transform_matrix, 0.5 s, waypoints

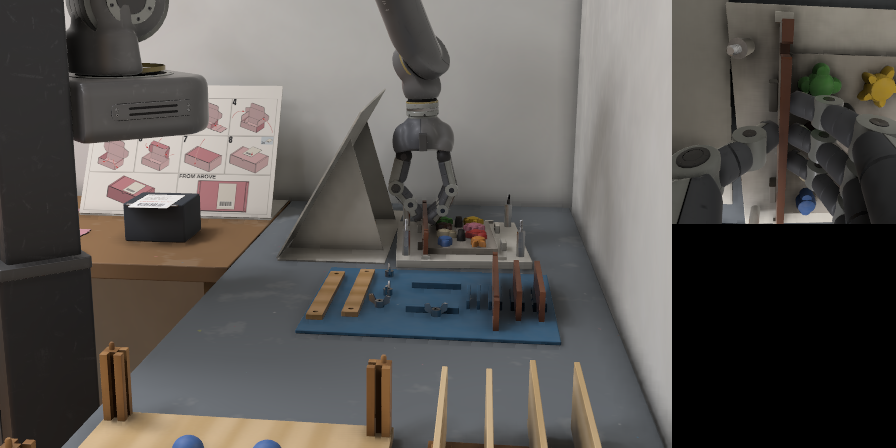R 662 55 64, 3 -2 -100, 78 -63 4, 3, tips 0 -15 175, 30 11 178, 0 12 178, -30 12 178. Base. Camera -451 -1319 453, 54 81 -23, 83 -55 -1
matrix: 0.630 0.776 0.032 0.662 0.777 -0.629 -0.025 0.055 0.001 0.040 -0.999 0.064; gripper: 0.003; thumb: 0.000 -0.015 0.175; index: 0.030 0.011 0.178; middle: 0.000 0.012 0.178; ring: -0.030 0.012 0.178
base: 0.000 0.000 0.000

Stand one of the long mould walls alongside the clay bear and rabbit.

matrix: 0.630 0.776 0.032 0.662 0.777 -0.629 -0.025 0.055 0.001 0.041 -0.999 0.064; gripper: 0.010; thumb: 0.000 -0.018 0.175; index: 0.030 0.016 0.178; middle: 0.000 0.015 0.178; ring: -0.030 0.016 0.178
